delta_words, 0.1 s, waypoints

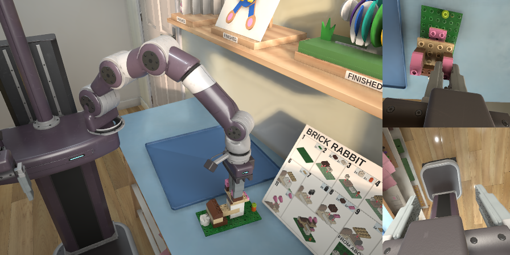R -463 482 486, 0 100 0, -90 0 -43, 94. L 104 608 622, 0 100 0, 31 0 -95, 14. Base. Camera 742, -2 52 85, 100 5 0

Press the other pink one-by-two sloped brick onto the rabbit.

R right 0 tipaway 0 L tipaway 1 open 12 B500500500
